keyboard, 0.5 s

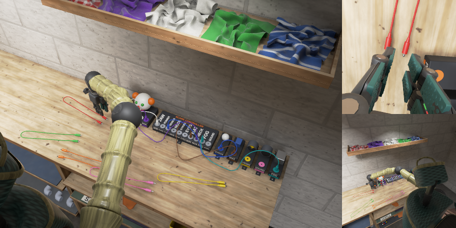R -390 1310 1197, 1 100 2, 62 -2 78, 25. Camera 2249, 0 75 66, 100 0 0

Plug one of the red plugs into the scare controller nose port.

> f3 w3 k1 q1 j1
